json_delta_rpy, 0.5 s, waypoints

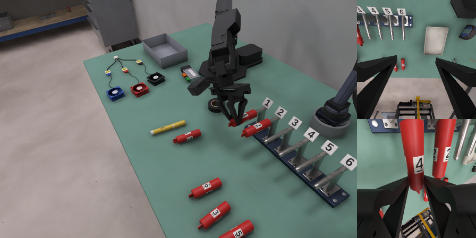R 290 -102 98, 11 51 -85, 1 86 51, 22. L 279 204 302, 1 2 -100, 2 100 2, 66. Camera 620 271 566, -29 -68 -68, -88 47 -9

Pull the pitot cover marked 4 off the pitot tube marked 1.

{"right": {"position": {"x": 72.2, "y": -4.1, "z": 0.1}, "rotation": {"roll": 0.1, "pitch": -0.7, "yaw": -1.0}, "grip": 0.19}, "left": {"position": {"x": 0.0, "y": -0.1, "z": -0.1}, "rotation": {"roll": 0.1, "pitch": 0.1, "yaw": 0.0}}}
